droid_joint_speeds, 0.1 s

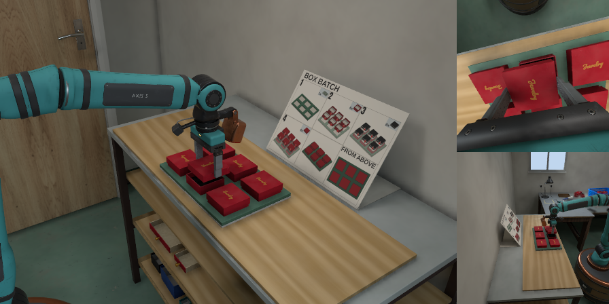R joints -10 2 101 0 76 -4, 667 108 104, 1 0 -100, -25 97 0, 88. Camera 348 -932 780, 30 81 -50, 94 -34 0

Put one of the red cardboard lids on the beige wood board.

[0.36, 0.09, -0.10, 0.00, 0.01, -0.36, 0.23]
